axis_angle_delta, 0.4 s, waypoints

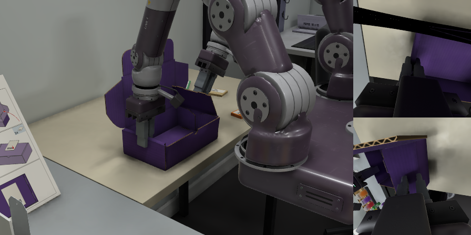R 429 -114 120, 10 50 -86, -1 -87 -50, 20. L 436 119 64, 6 4 -100, -2 -100 -4, 9. Base. Camera -216 809 543, 57 -72 -40, -79 -62 -1

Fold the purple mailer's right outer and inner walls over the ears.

right position: 0.0 1.2 -3.3; rotation: 0.68 0.12 -0.73 1.1; gripper: 5.3
left position: 0.0 0.0 -0.6; rotation: 0.93 0.20 0.31 0.4; gripper: 0.7
base: 0.0 0.0 0.0
